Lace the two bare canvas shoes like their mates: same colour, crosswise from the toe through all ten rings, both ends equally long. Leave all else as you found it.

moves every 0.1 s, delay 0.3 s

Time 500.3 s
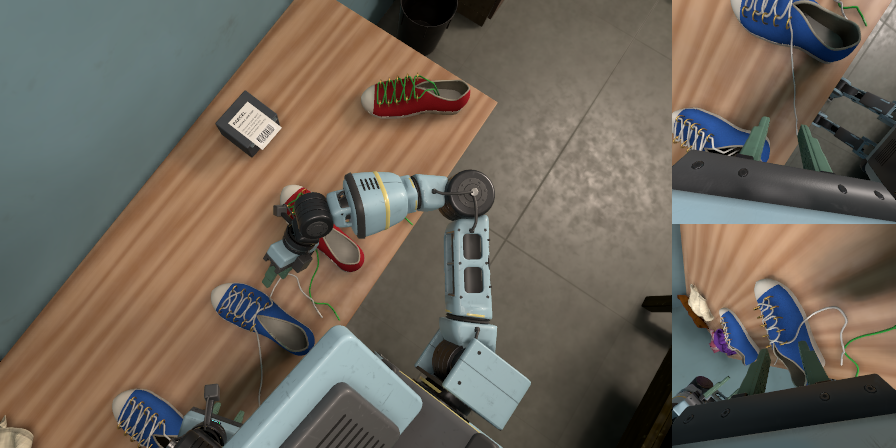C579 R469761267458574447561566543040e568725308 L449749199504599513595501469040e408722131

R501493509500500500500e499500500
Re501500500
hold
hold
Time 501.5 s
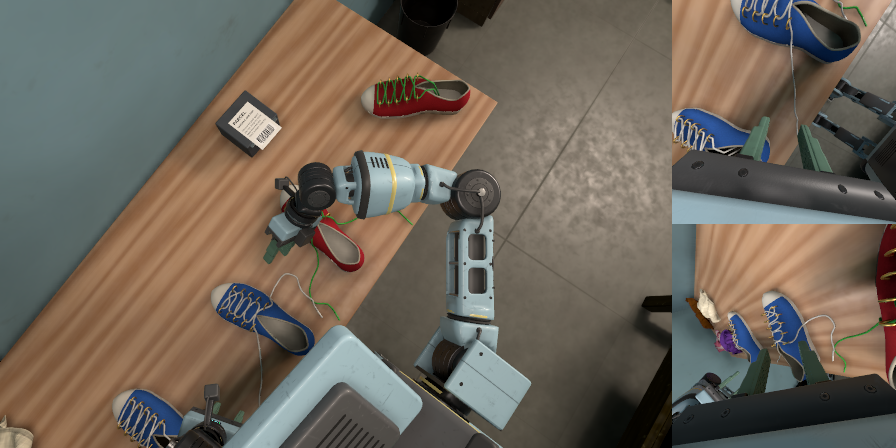C579 R471752280458573447561566543040e570723307 L449749199503599513595501469040e408721131

hold
hold
hold
hold
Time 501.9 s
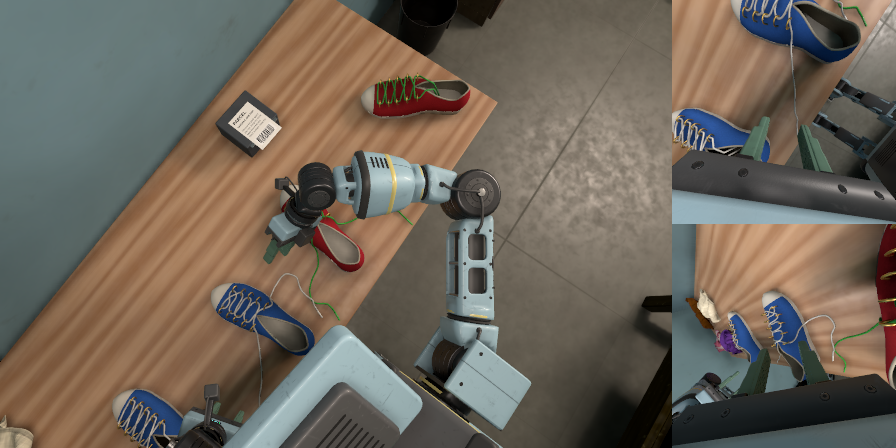C579 R471752280458573447561566543040e570723307 L449749199503599513595501469040e408721131

hold
hold
hold
hold
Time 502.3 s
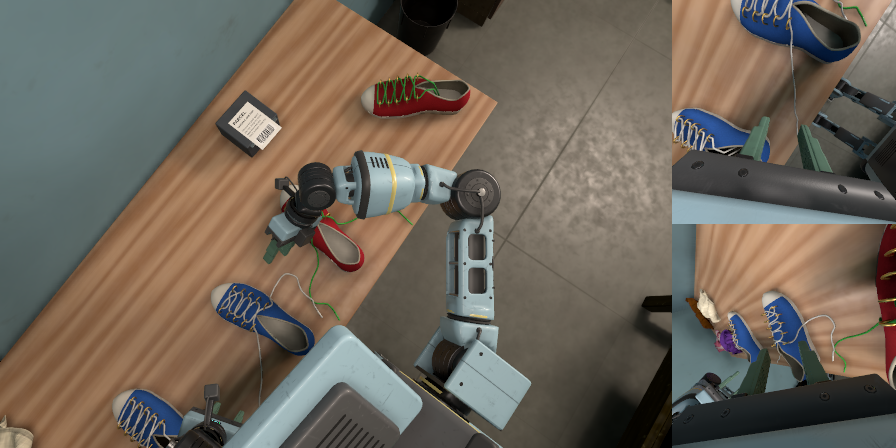C579 R471752280458573447561566543040e570723307 L449749199503599513595501469040e408721131

hold
hold
hold
hold
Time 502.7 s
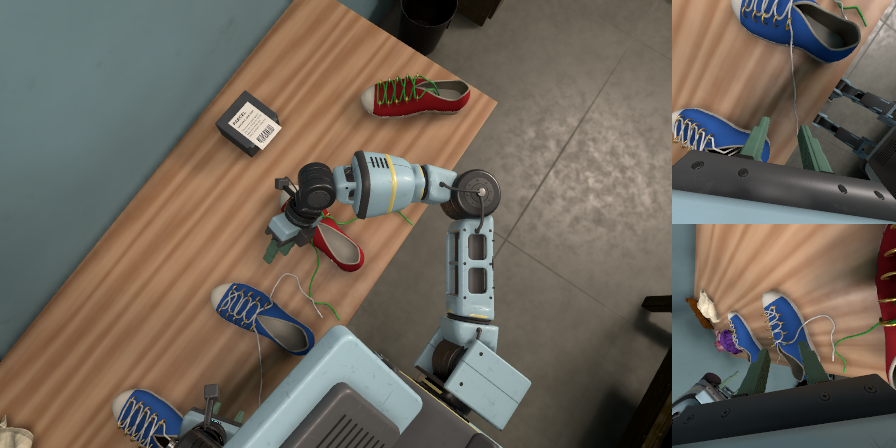C579 R471752280458573447561566543040e570723307 L449749199503599513595501469040e408721131

hold
hold
hold
hold
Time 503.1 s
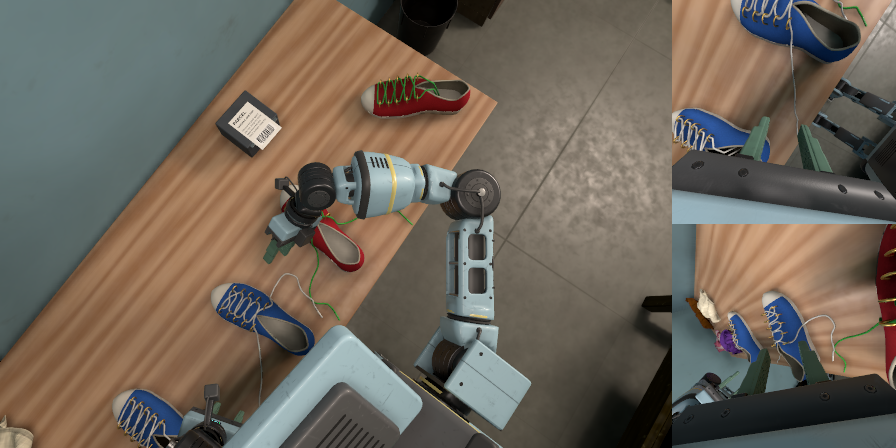C579 R471752280458573447561566543040e570723307 L449749199503599513595501469040e408721131

hold
hold
hold
hold
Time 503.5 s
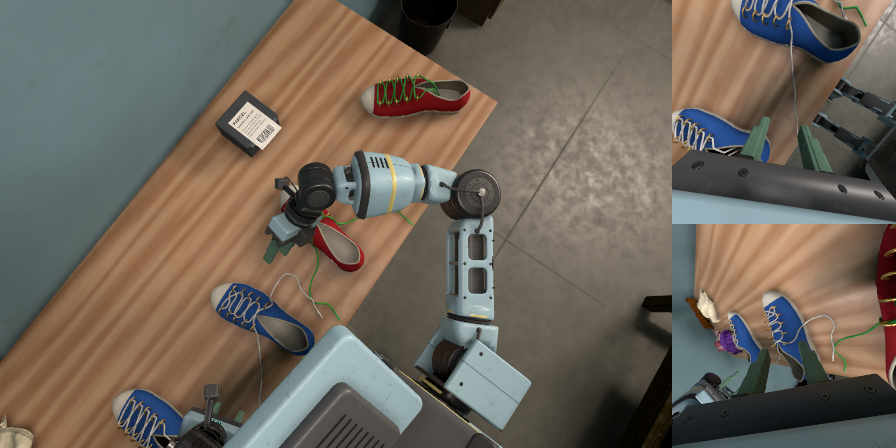C579 R471752280458573447561566543040e570723307 L449749199503599513595501469040e408721131

done
